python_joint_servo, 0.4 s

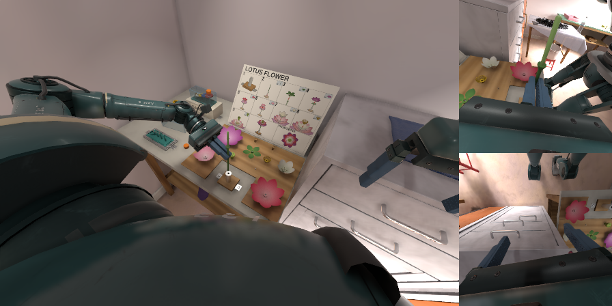R joints 133 40 -114 119 -59 80 -122, 356 -138 302, 0 0 -100, -20 98 0, 110. L joints 72 79 -98 105 -24 61 -106, 356 228 154, -8 -92 -38, -100 9 0, 5. Torso joints 396. Base. Head 34 49. Camera 94 43 534, 55 36 -76, 55 -83 0
right.servo_j([2.328, 0.690, -1.992, 2.085, -1.028, 1.395, -2.121])
right.gripper.move(0.110)
left.servo_j([1.254, 1.382, -1.710, 1.824, -0.413, 1.069, -1.847])
left.gripper.move(0.005)
torso.move(0.396)
base.move(0.000, 0.000, 0.000)
head.move(0.587, 0.857)

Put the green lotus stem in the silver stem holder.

right.servo_j([2.326, 0.690, -1.994, 2.087, -1.032, 1.391, -2.119])
left.servo_j([1.280, 1.363, -1.790, 1.809, -0.390, 1.044, -1.904])
left.gripper.move(0.000)
torso.move(0.397)
